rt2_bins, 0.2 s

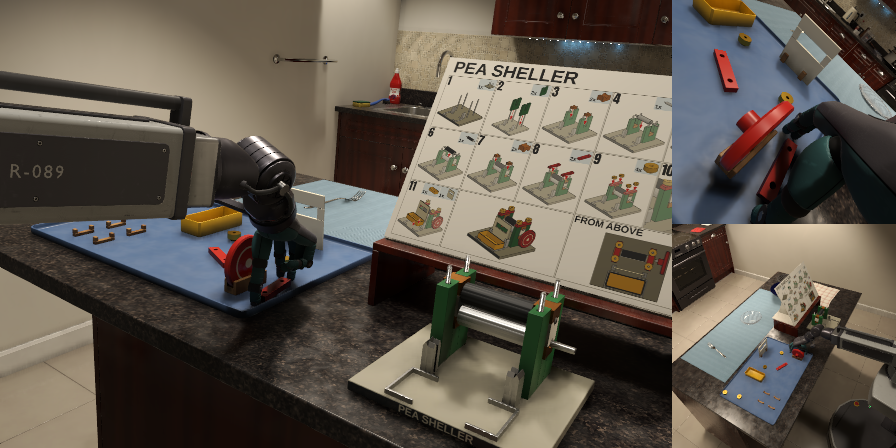R 628 139 17, -3 6 -100, 89 46 0, 92, tips 15 -6 122, 23 99 120, 7 103 122, -9 32 78, -18 32 71. Base. Camera 88 -548 381, 67 69 -29, 73 -68 7

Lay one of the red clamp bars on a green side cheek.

0 128 128 128 128 128 128 51 128 133 128 128 124 129 128 122 128 128 128 128 128 128 128 128 128 128
